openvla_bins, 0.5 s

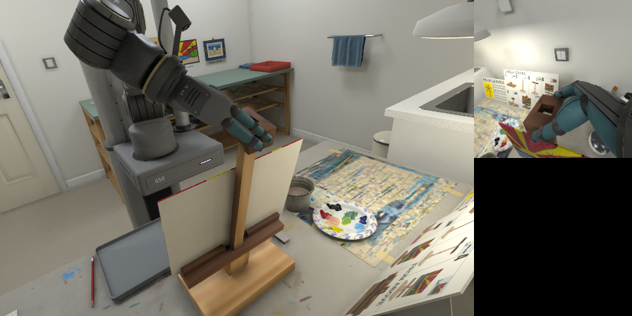R 14 -48 397, 57 27 78, 58 54 -61, 67, tips 13 0 105, 18 81 107, 3 77 105. Base. Camera 551, -10 -89 -45

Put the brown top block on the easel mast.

127 143 140 128 129 128 164 128 128 128 128 128 128 128 128 128 128 128 128
